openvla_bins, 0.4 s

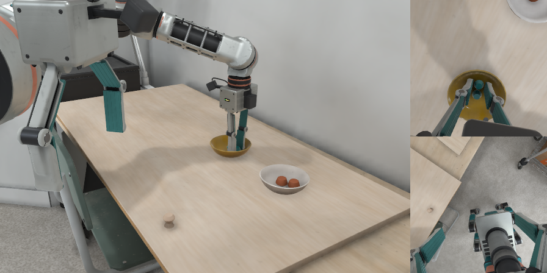R -139 23 458, -1 92 40, -22 39 -89, 144. L 92 24 1121, -1 91 40, -68 29 -67, 27. Camera 521, 1 -92 -40

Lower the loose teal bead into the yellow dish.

128 128 128 128 128 128 255 123 87 106 128 128 128 119
